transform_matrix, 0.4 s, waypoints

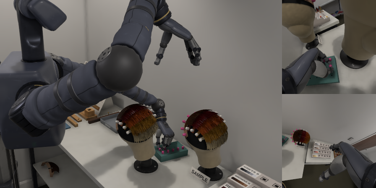R 487 -148 618, 0 0 -100, 100 0 0, 96, tips 15 -12 123, 21 106 124, 4 106 125, -13 107 122, -28 104 102. L 582 265 51, -26 -14 -96, -48 88 0, 0, tips 15 -36 124, 16 -58 125, 6 -44 72, -10 -40 64, -21 -39 58. Base. Camera 189 -1001 849, 20 91 -36, 98 -21 3
right matrix: 0.001 1.000 -0.001 0.487 1.000 -0.001 0.000 -0.148 0.000 -0.001 -1.000 0.618; gripper: 0.096; thumb: 0.015 -0.012 0.123; index: 0.021 0.106 0.124; middle: 0.004 0.106 0.125; ring: -0.013 0.107 0.122; little: -0.028 0.104 0.102
left matrix: -0.839 -0.478 -0.259 0.582 -0.456 0.878 -0.144 0.265 0.296 -0.003 -0.955 0.051; gripper: 0.000; thumb: 0.015 -0.036 0.124; index: 0.016 -0.058 0.125; middle: 0.006 -0.044 0.072; ring: -0.010 -0.040 0.064; little: -0.021 -0.039 0.058
base: 0.000 0.000 0.000

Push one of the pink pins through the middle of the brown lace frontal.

left matrix: -0.841 -0.478 -0.255 0.583 -0.456 0.878 -0.144 0.265 0.293 -0.004 -0.956 0.064; thumb: 0.016 -0.048 0.119; index: 0.018 -0.045 0.120; middle: 0.006 -0.044 0.068; ring: -0.010 -0.040 0.060; little: -0.021 -0.040 0.054
